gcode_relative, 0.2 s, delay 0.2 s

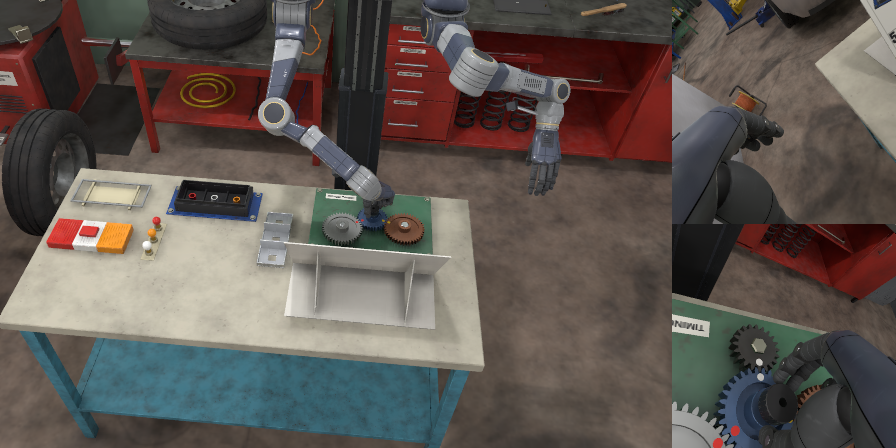R 340 75 79, 1 0 -100, -88 47 -1, 41, tips 15 19 124, 23 74 126, 6 75 126, -10 40 66, -21 39 59. L 355 501 286, 0 0 -100, -100 0 0, 96, tips 15 12 123, 21 -106 124, 4 -106 125, -13 -107 122, -28 -104 102. Base. Camera 1664 49 1416, -68 -4 -73, -11 99 4

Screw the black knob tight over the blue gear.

T1 G91 G1 X0.2 Y0.0 Z-0.2 A0.1 B0.2 C4.3 S27.2
T1 M100 (thumb) 0.1 -0.9 0.1
T1 M100 (index) 0.0 -5.2 0.1
T1 M100 (middle) -0.2 -4.6 0.0
